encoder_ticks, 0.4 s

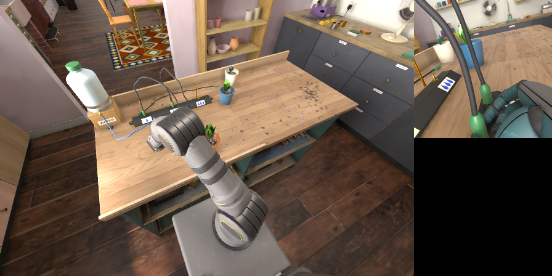R joints -25 42 -4 104 94 -59 31, 575 12 35, 84 -16 -52, -19 -98 0, 12, tips 15 22 90, 14 57 92, 5 37 62. Torso joints 526. Base. Head -25 52. Camera 8 127 631, 56 -26 -79, -42 -91 0
1764,2520,2003,3237,3115,1378,2406,12,15,22,90,14,57,92,5,37,62,526,0,0,2048,1763,2641

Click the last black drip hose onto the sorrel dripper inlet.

1745,2428,2004,3339,3090,1372,2438,12,15,22,90,14,57,92,5,37,61,526,0,0,2048,1763,2640
